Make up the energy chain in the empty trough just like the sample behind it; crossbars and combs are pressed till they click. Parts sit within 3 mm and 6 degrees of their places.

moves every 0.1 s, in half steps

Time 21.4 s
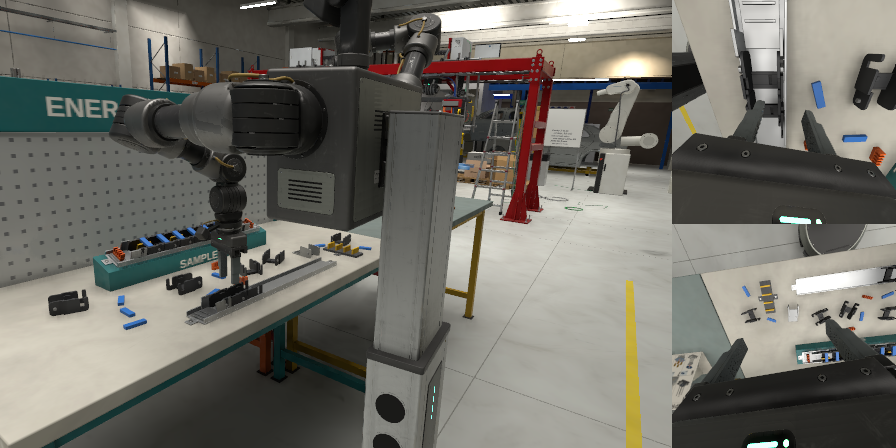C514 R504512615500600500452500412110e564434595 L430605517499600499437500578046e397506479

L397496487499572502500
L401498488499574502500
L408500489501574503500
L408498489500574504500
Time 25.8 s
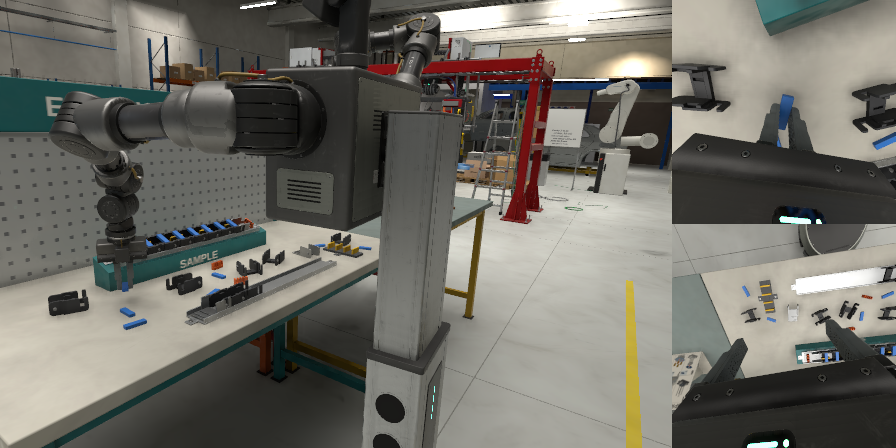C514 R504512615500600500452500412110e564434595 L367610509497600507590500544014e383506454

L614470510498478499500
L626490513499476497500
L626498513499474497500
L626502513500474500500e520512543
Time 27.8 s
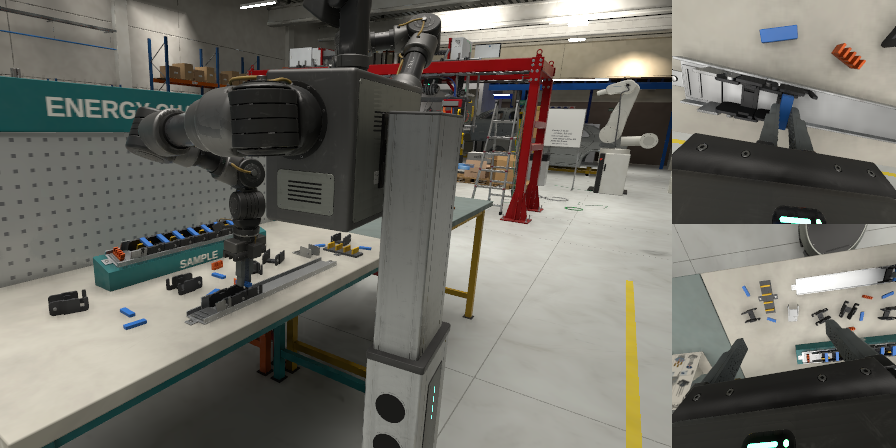C514 R504512615500600500452500412110e564434595 L442608518494600504556500583014e403511484

L500506500
L500508500
L501508498
L501508498
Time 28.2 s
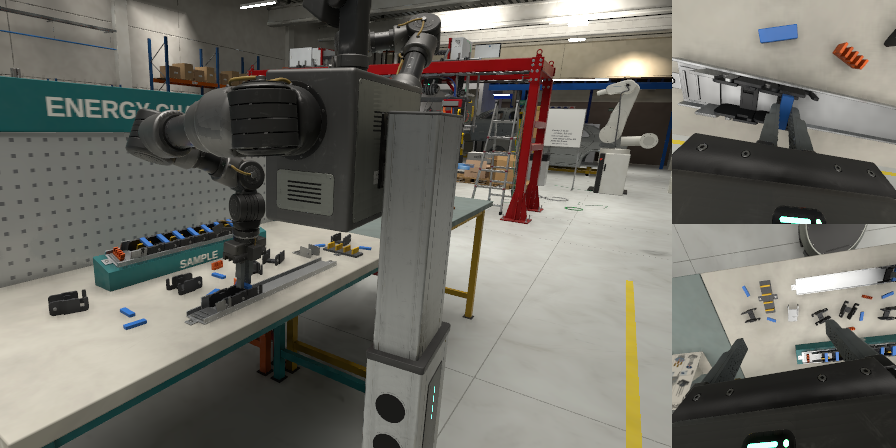C514 R504512615500600500452500412110e564434595 L442610518494600504557500582014e403512484

L500506500
hold
hold
hold
L500506500
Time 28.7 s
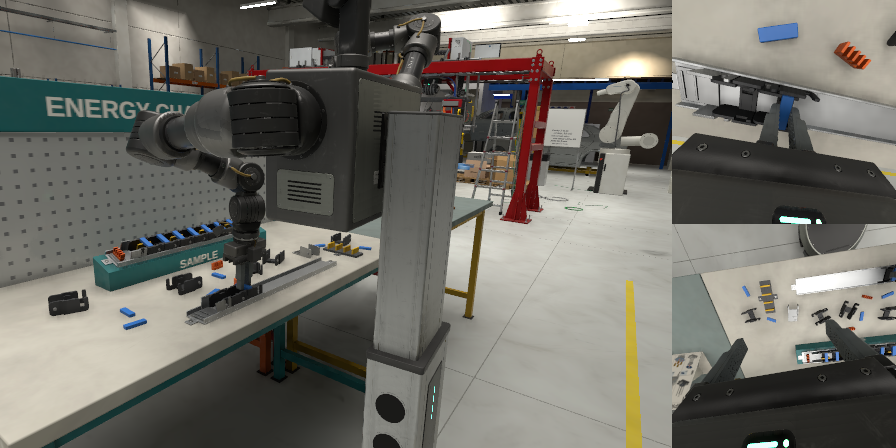C514 R504512615500600500452500412110e564434595 L442611518494600504557500582014e403513484

L500512500
L500516500
L500522500
hold
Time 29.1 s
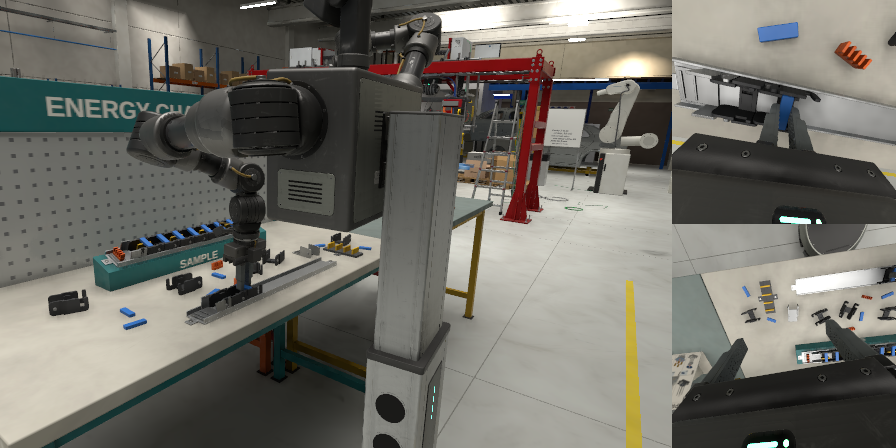C514 R505512615500600500452500412110e564434595 L442611518494600504557500582014e403514484

L500520500
L500514500
L500506500
L500500500
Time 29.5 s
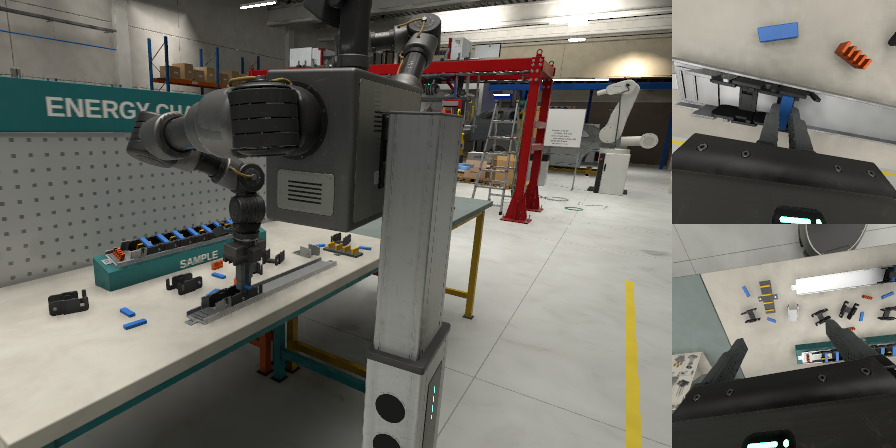C514 R504512615500600500452500412110e564434595 L442611518494600504557500582014e403514484

L500496500
L500494500
hold
hold
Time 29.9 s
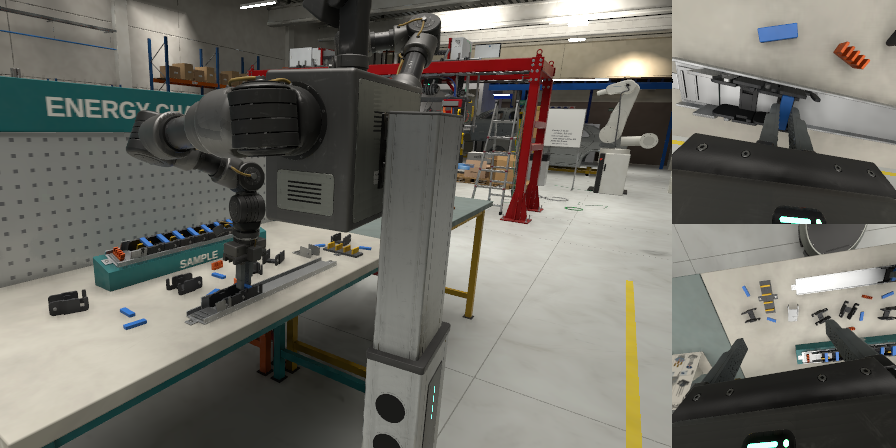C514 R504512615500600500452500412110e564434594 L442610518494600504557500582014e403513484

hold
hold
L500504500
L500506500
L501506498
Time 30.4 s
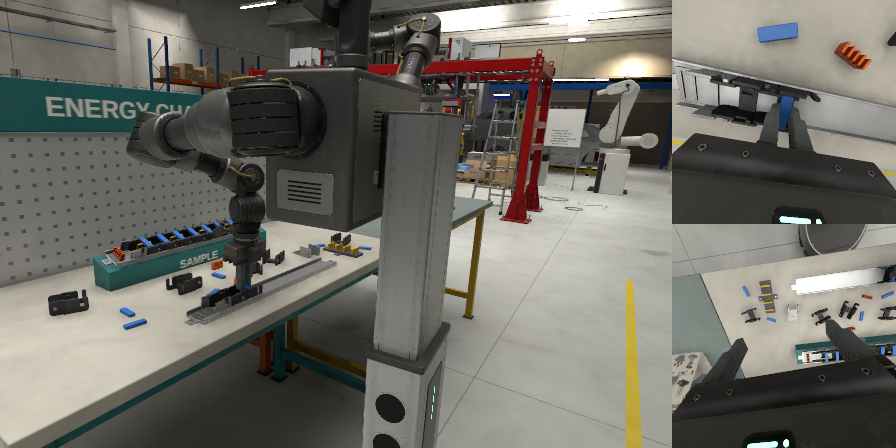C514 R504512615500600500452500412110e564434594 L442611518494600504557500582014e403513484

L500502500500500500510
hold
L500502500
hold
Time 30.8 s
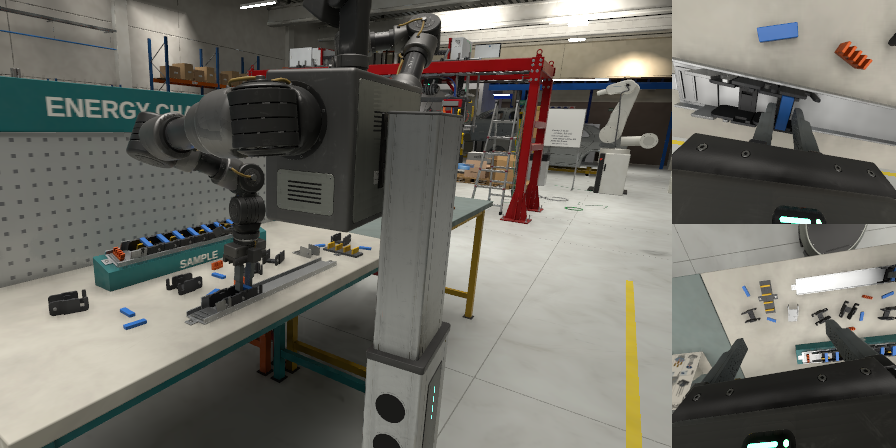C514 R504512615500600500452500412110e564434595 L442611518494600504557500582024e403514484

hold
hold
L501478498
L501456498
L500428500
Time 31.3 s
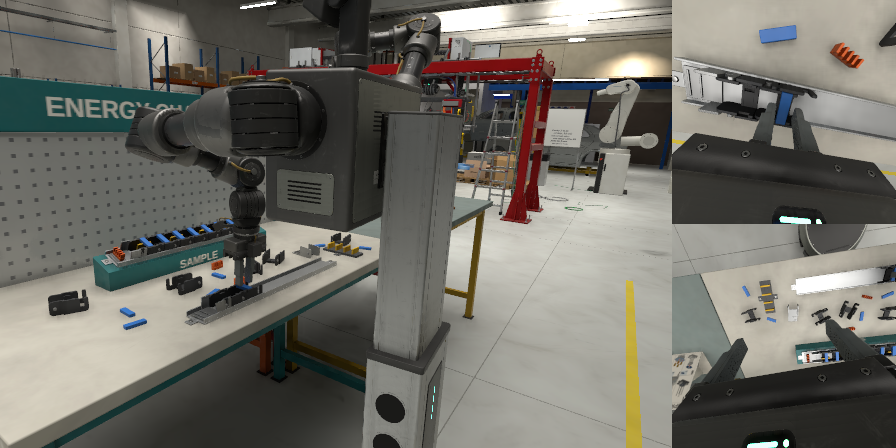C514 R504512615500600500452500412110e564434595 L442606518494600504557500582024e402511484

L500414500e494428501
L500410500e501408503
Re500498500 L499422497e502408501
L501440498e503432499
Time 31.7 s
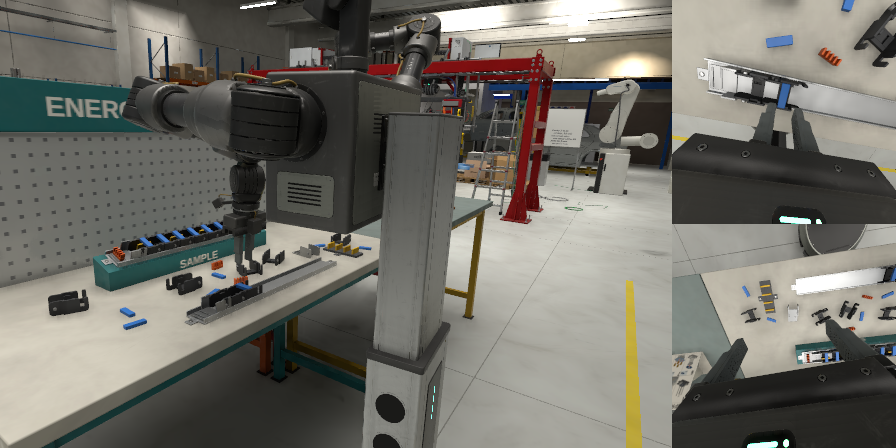C514 R504512615500600500452500412110e564435594 L442590518494600504557500582024e402496485

L500456500e501456498
L500478500
hold
hold
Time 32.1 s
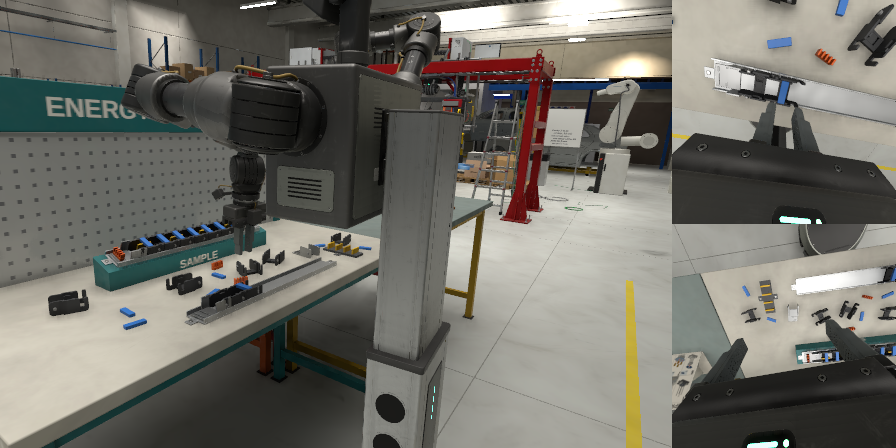C514 R504512615500600500452500412110e564433595 L442586518494600504557500582024e402490484

hold
hold
B500500495
B500500481
B500500462
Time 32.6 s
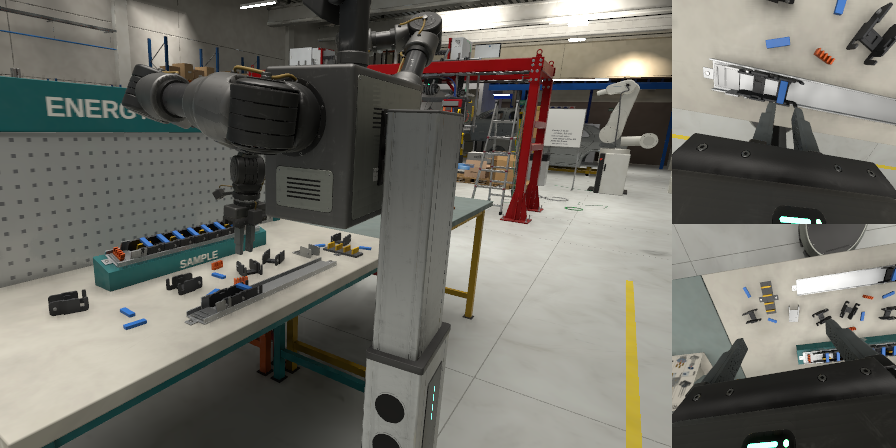C514 R507512615500600500451500413110e566433594 L443586520494600504559500581024e403490486

R506500502 B500500447
L505498503 B500500441
B500500446
R501500498 B500500460
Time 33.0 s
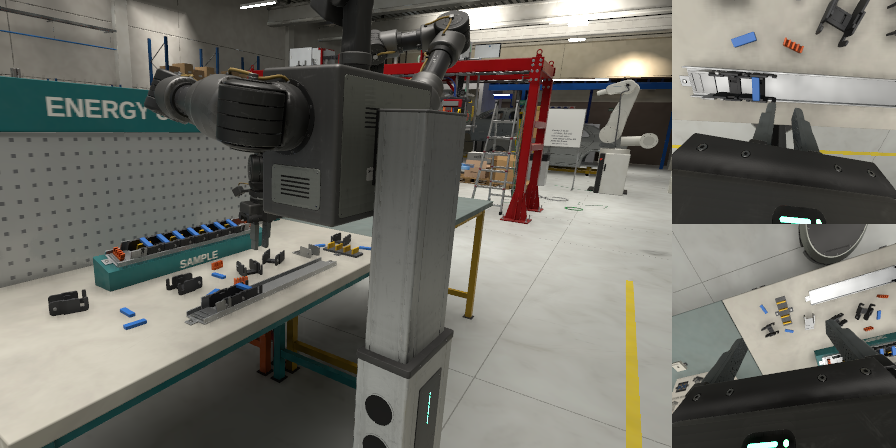C514 R530512616500600500438500421110e585433585 L452586531494600505570500571024e407490504

B500500478
R490498496 L493502496
hold
L497500498
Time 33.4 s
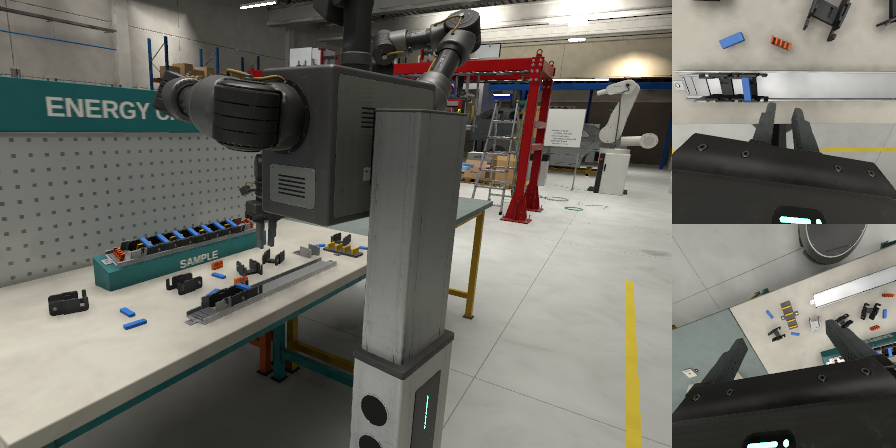C514 R535512615500600500435500424110e590433583 L454586533495600505573500568024e408490508

hold
hold
hold
hold
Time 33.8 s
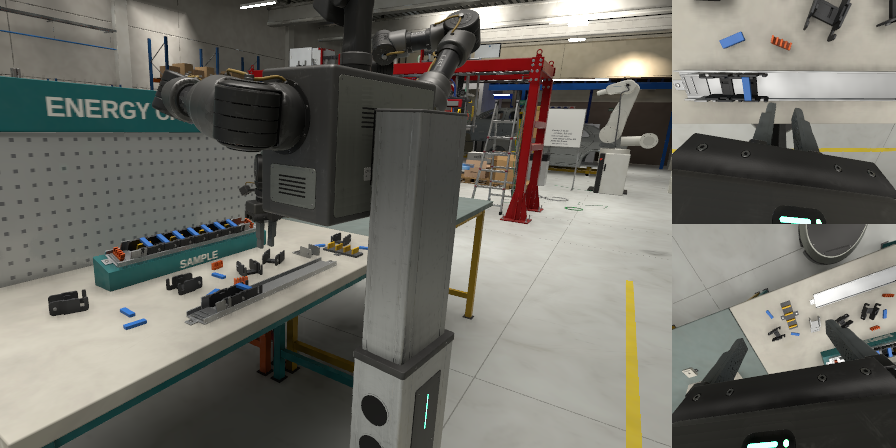C514 R535512615500600500435500424110e589433583 L454586533495600505573500568024e408490508

hold
L476504492500494500540
L450508485500488500540
L419512475498478499540
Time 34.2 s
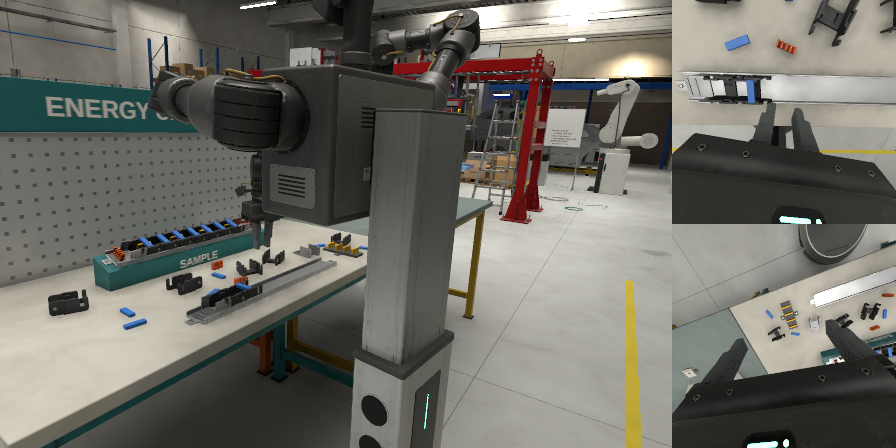C514 R535512615500600500435500424110e589433583 L452586532495600505571500570024e405490506

L400516468498470499540
L384518463499464497534
L381518463499462497500
L381518463498460499500
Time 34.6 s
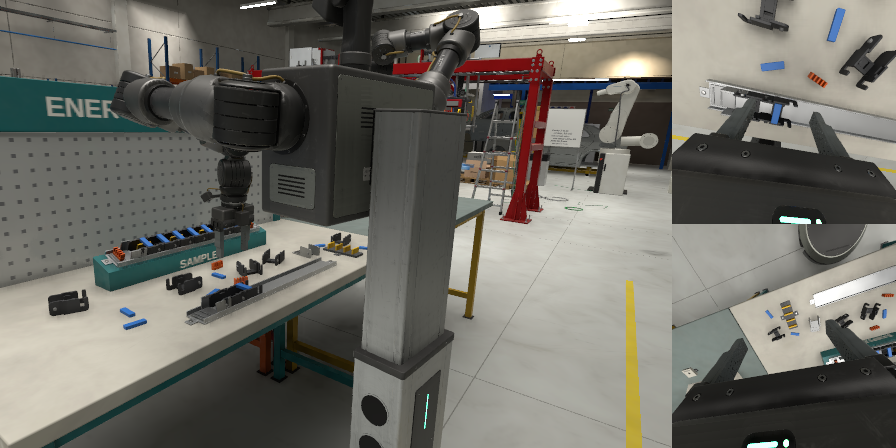C514 R535512615500600500435500424110e590433583 L430590525495600503554500584076e390493492

L383518464498458499500e436506417
L384518463498456499500
L381518463501454498500
L382520461501454498500
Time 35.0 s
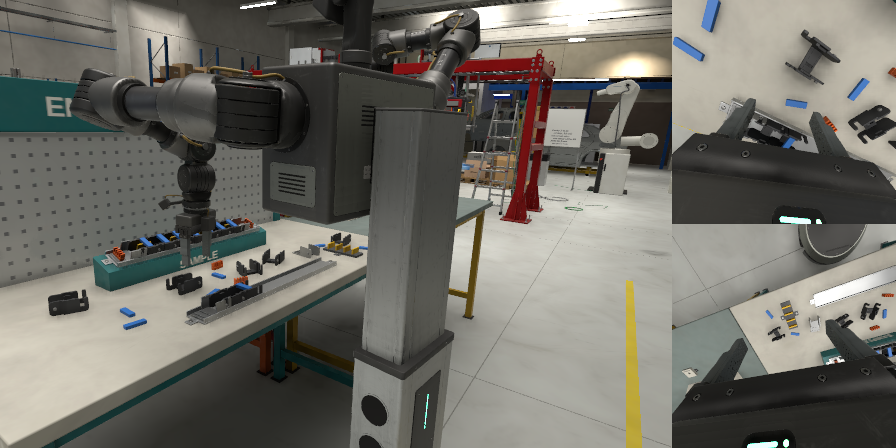C514 R535512615500600500435500424110e590433583 L408593518496600501527500596076e378495475

L381520463501454498500
L383518464499454497500
L383518464498454499500
L385518465500454500500e480510442
